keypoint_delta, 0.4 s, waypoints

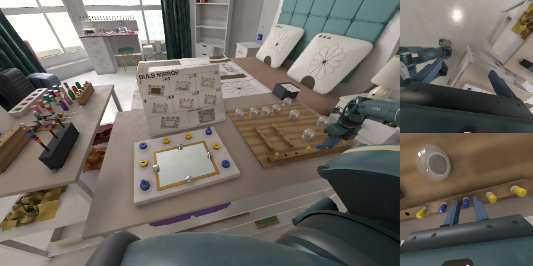R 575 496 465, -1 100 2, 98 0 20, 31. L -413 242 28, 0 100 1, -50 -1 86, 110. Base. Head -26 42. Camera 1328, 0 67 74, 100 0 0

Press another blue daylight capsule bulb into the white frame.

R500500500530500506470500494 L500500500500500500500501500 B500500500
